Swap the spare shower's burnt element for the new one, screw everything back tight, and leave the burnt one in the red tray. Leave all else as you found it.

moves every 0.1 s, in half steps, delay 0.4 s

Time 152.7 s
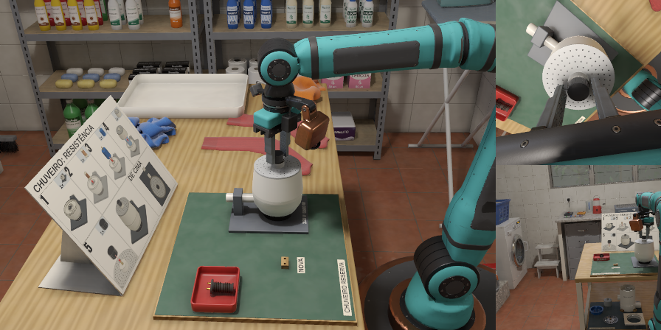C533 R510662510500600500561500579037

hold
hold
hold
R502498499500510500500
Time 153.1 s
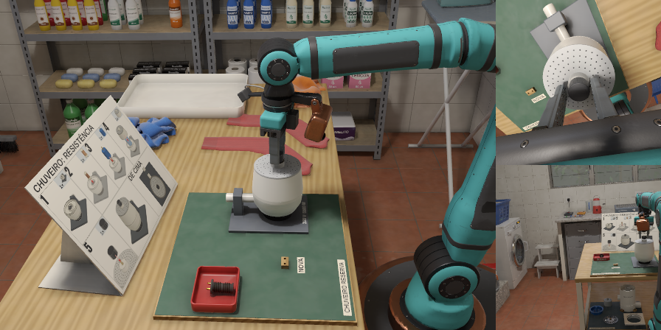C533 R510662510500600500532500595027

R502498499500526500500
R502498499500560500500
R502498499500598500500
R502498499500626500500
R502498499500642500500
R501498499500648500500
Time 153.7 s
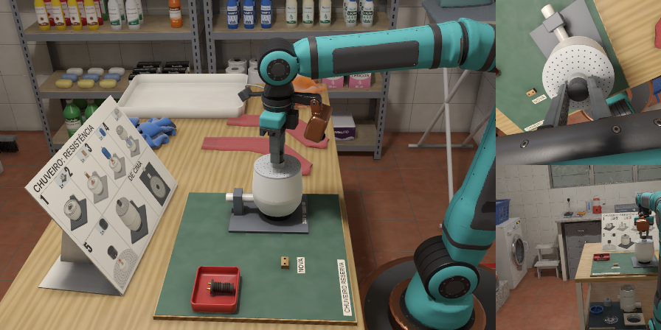C533 R510662510500600500536500593026

R503498499500650500500
R503498499500650500500
R502498500500650500500
R502498500500650500500
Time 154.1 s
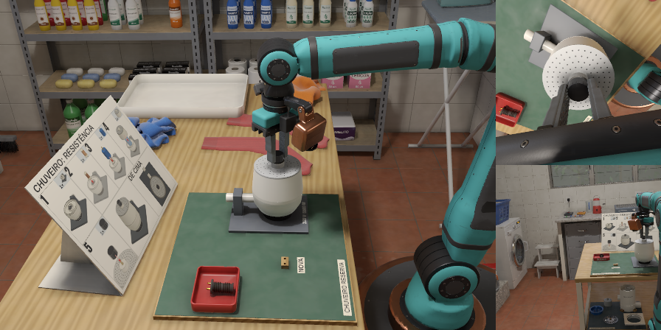C533 R510662510500600500583500556026

R502498500500650500500
R502498499500650500500
R502498499500650500500
R503498500500650500500
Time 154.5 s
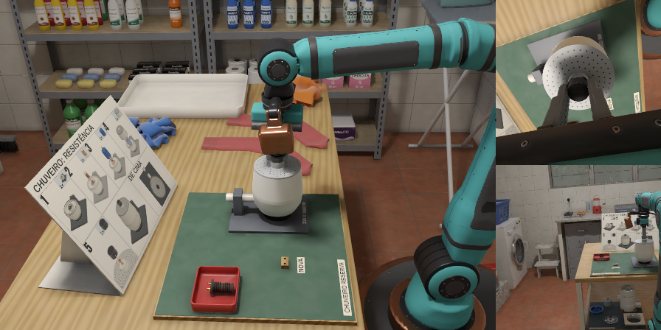C533 R510662510500600500597500476026

R503498499499650502500
R502498499499650502500
R502498498500650500500
R502498500498650500500
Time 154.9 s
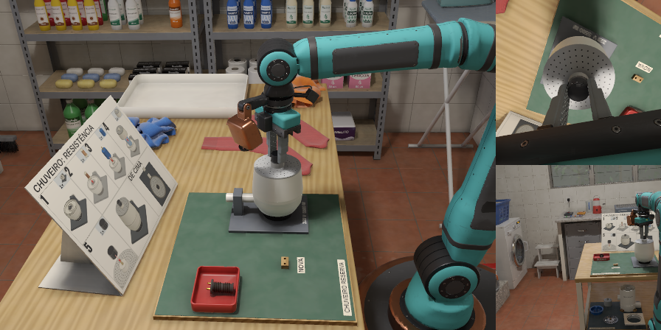C533 R510662510500600500547500412026

R502498499498650501500
R502498499498650501500
R501498499500650500500
R501498498500650500500
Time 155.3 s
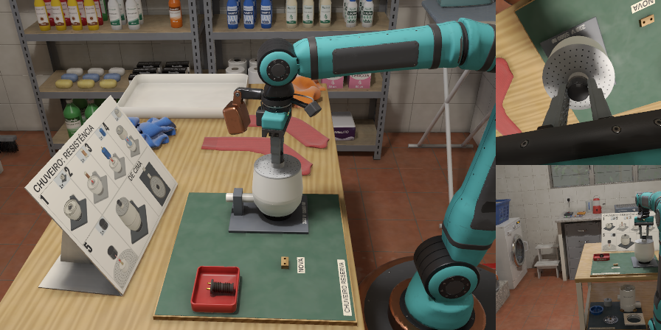C533 R510662510500600500467500406026

R503498499500650500500
R502498498500650502500
R502498498500650500500
R502498500500622500500
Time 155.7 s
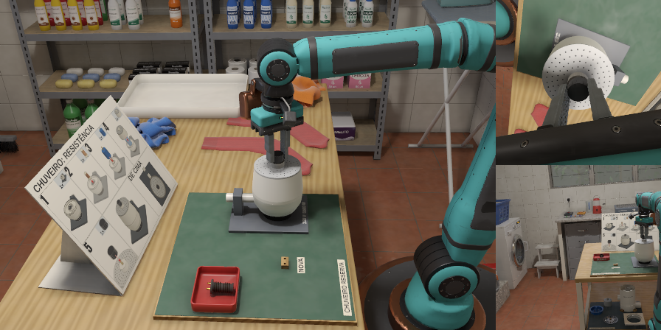C533 R510662510500600500408500462026

R502498499500576500500
hold
hold
R501496499500504500500
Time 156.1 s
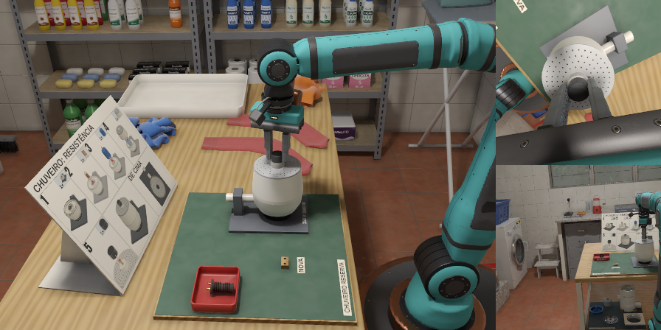C533 R510662510500600500410500543026

hold
hold
hold
R501496499500500500510
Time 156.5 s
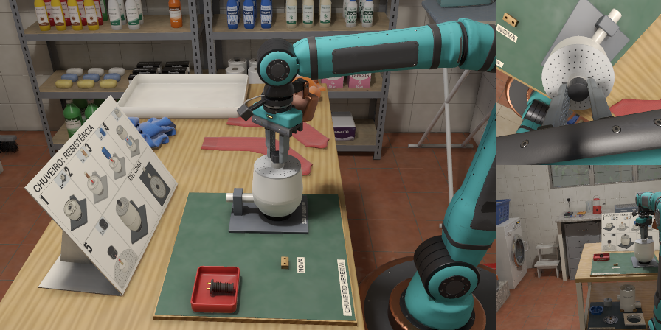C533 R510662510500600500428500570026

hold
hold
hold
R503500500501496501500
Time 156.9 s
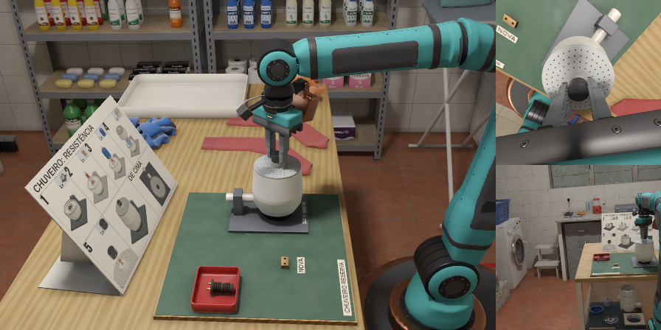C533 R510662510500600500429500571026

R503500500501482501500
R503500500500458500500
R501498501500420500500
R501498502500386500500
R503498501500364500500
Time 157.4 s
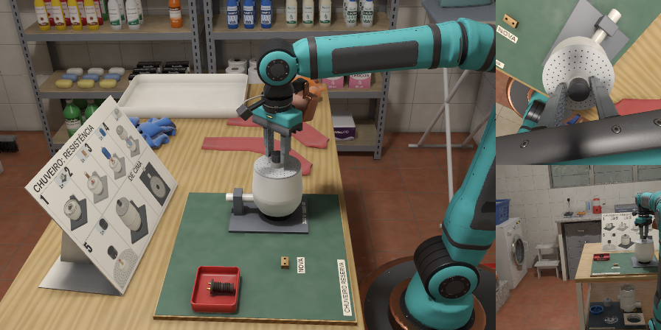C533 R510662510500600500429500570036

R502498499500354500500
R502498500500352500500
R502498500500350500500
R502498500500350502500
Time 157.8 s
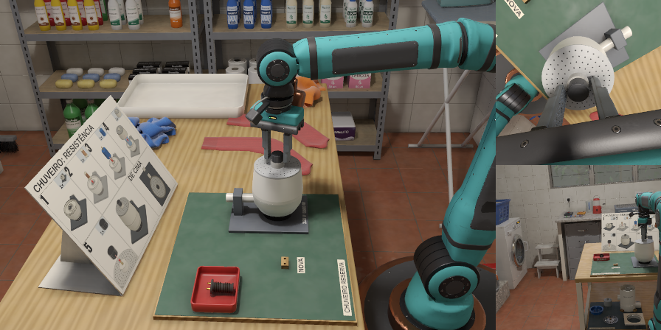C533 R510662510500600500405500532036

R503498499499350502500
R503498499499350502500
R503498500500350500500
R503498501500350500500
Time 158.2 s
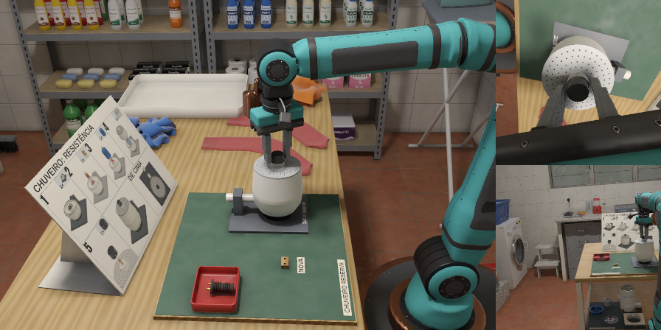C533 R510662510500600500412501452036

R503498501500350500500
R502498500500350500500
R502498500500350500500
R502498501500350500500
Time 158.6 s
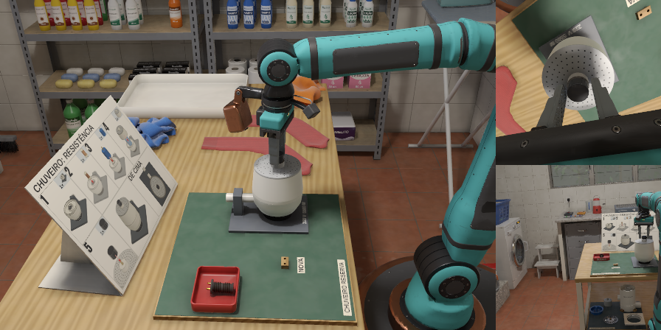C533 R510662510500600500476500403036

R502498501500350500500
R502498501500350500500
R500498500500350500500
R502498499500350500500
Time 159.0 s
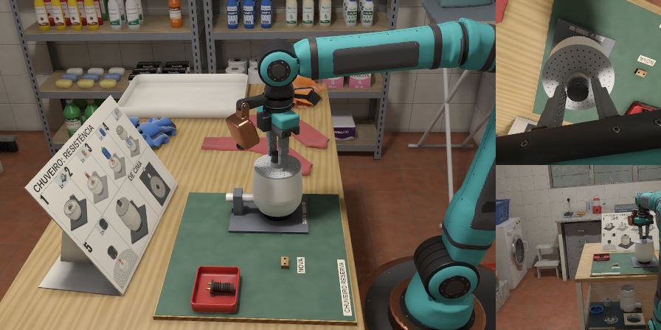C533 R510662510500600500556500417036

R502498500500350498500
R502496500500350498500
R502496500500350500500
R502498501500350500500
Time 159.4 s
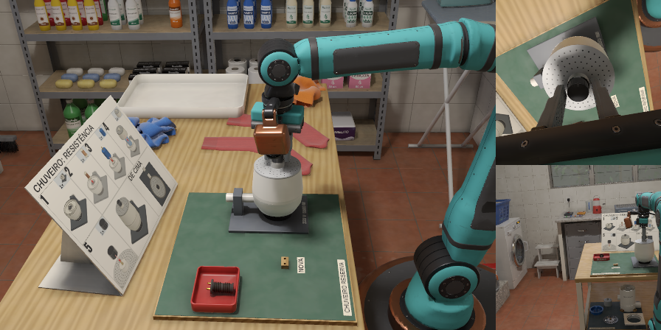C533 R510663510499600500599501487036

R503498499500360500500
R501498499500400500500
hold
hold
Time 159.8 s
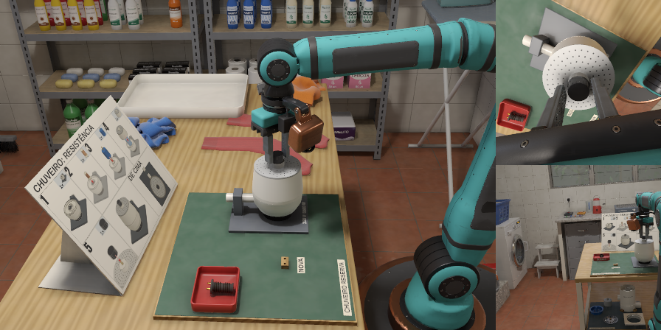C533 R510662510500600500576500565036

R503498501502496499463
hold
hold
hold
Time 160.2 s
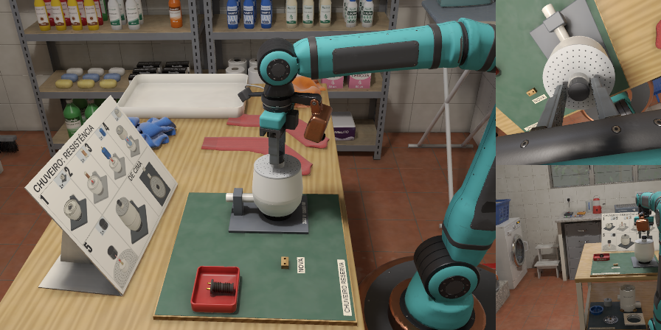C533 R510662510500600499533501594036

R502498499500504500500
R502500499500518500500
R502500499500540500500
R502500499500576500500
R502500499500608500500
